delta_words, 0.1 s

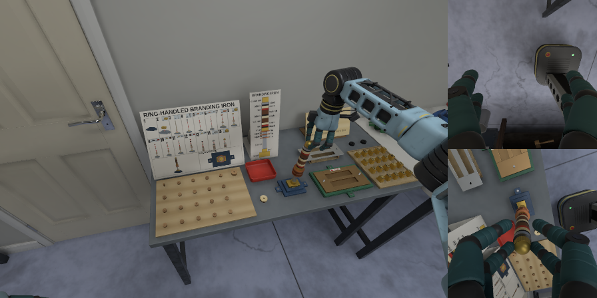R 311 473 504, 0 100 0, -8 0 -100, 26, tips 19 -21 131, 19 21 131, -19 18 132, -19 -19 133. L -402 513 37, 0 100 0, 98 0 21, 112, tips 19 66 131, 19 -66 131, -19 -66 131, -19 66 131. Base. Head -12 45. Camera 1522, 0 71 71, 100 0 0

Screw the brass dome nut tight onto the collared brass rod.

R down 1 near 2 cw 6 close 1t500500500i500500500m500491497r500509497 L right 0 tipaway 0 B500500500
